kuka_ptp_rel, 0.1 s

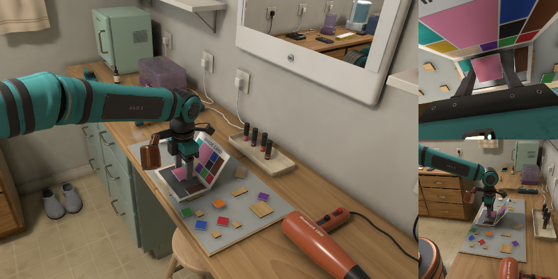R joints -29 7 104 0 69 -162, 631 314 40, 0 0 -100, 19 -98 0, 58. Base. Camera 393 -461 663, 32 78 -53, 93 -37 3

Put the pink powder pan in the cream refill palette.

PTP_REL {A1 0.02, A2 -0.01, A3 0.20, A4 0.00, A5 -0.18, A6 -0.02}
GRIP(53.4)
